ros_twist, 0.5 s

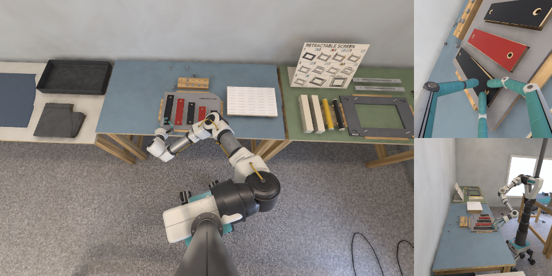R 633 75 37, 79 -28 -55, -52 18 -84, 19, tips 0 -16 199, 12 8 199, -15 8 200. Base. Camera 28 -20 1134, 34 -11 -93, -30 -95 0

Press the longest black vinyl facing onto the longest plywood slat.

twist: {linear: {x: 0.008, y: -0.007, z: 0.001}, angular: {x: 0.00, y: 0.00, z: 0.00}}
gripper: {position: 0.031}
thumb: {thumb_x: 0.000, thumb_y: 0.000, thumb_z: 0.000}
index: {index_x: 0.005, index_y: 0.000, index_z: 0.002}
middle: {middle_x: 0.001, middle_y: 0.002, middle_z: 0.000}
cmd_vel: {linear: {x: 0.000, y: 0.000}, angular: {z: 0.000}}
